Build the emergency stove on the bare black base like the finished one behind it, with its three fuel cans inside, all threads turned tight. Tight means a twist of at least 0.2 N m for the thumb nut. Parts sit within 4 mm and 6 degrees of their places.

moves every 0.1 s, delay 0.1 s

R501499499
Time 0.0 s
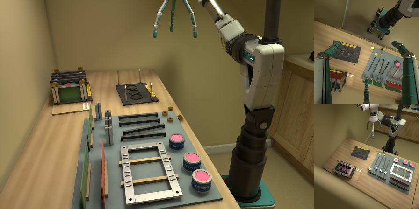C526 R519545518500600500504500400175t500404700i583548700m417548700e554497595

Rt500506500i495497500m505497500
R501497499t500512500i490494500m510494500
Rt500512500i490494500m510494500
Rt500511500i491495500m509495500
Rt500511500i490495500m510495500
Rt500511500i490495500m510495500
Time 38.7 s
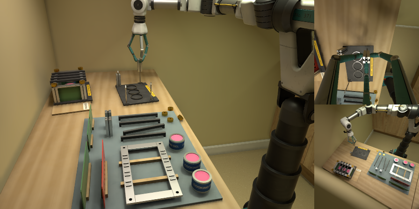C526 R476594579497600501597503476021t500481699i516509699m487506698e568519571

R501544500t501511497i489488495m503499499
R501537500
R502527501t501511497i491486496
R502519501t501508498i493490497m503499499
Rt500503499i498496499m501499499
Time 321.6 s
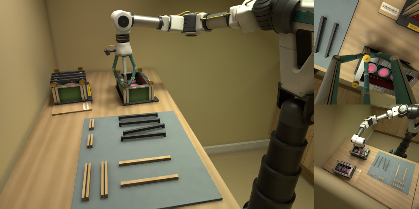C526 R463605516500600500507500600020t500483699i515508699m486508699e544541553

R501498499501578500500
R501498499501578500500
R501498500500578500500
R501498500500578500500
R501498500500578500500
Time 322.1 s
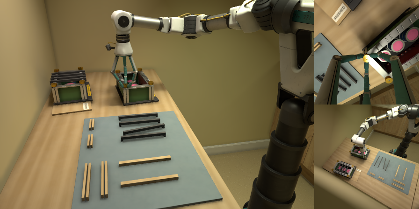C526 R463605516500600500593500538020t500484699i515508699m486508699e544543553

R501498500501578500500
R501498500501577500500
R502498500500577500500
R502498500500578500500
R502498500500578500500e500510496
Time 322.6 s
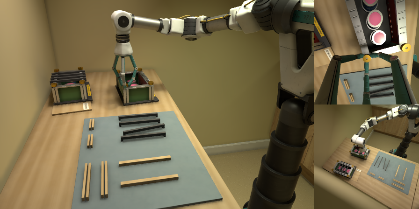C526 R463605516500600500575500434020t500484699i515509699m486508699e544545552

R502498499500578500500
R502498499500578500500
R502498499500578500500
R502498499500578500500
R502498499500577500500
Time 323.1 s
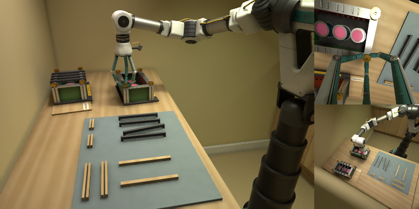C526 R463605516500600500473500404020t500484699i515508699m486508699e544549551

R502498499500573500500t500507497i489494496m510495496
R502498499500553500500t500502499i496498499m503498499
Rt500499500i500501500m499500500
R501498499500511500500t500499500i501501500m499501500
Rt500498500i502501500m498501500
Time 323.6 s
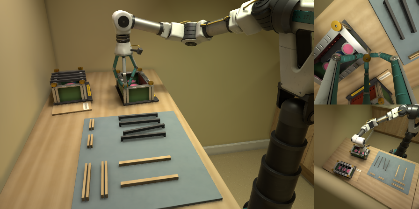C526 R463605516500600500419500442023t500482699i516509700m485509699e544550550

R501498499500501500500t500498500i502501500m498501500
Rt500495500i504502500m495502500
Rm496502500
Rm497502500
Rt500499501i501501500
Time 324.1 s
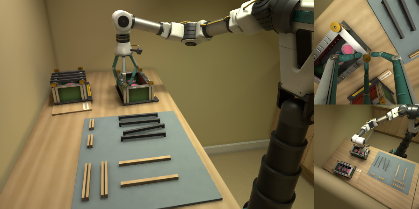C526 R463605516500600500418500443034t500476699i521511700m479511700e544551550

R501499499500496500500
R502499499500475500500
R502498499500452500500
R502498499500434500500
R502498499500426500500
R501499500500423500500
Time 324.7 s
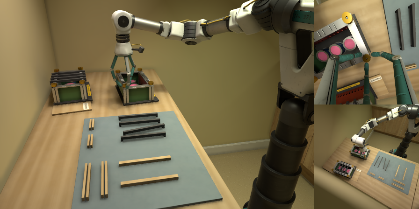C526 R463605516500600500449500414035t500476700i521512700m479512700e544549550

R501498499500422500500
R501499499500422500500
R502498499500423501500
R501498499500423501500
R502498499500422500500e501497502
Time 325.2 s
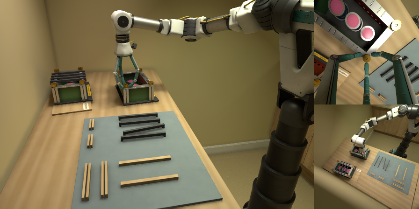C526 R463605516501600500554500416035t500476700i521512700m479512700e544545552

R501498499500422500500
R501498499500422500500
R501498499500423500500
R502499500500423500500
R502498499500422500500
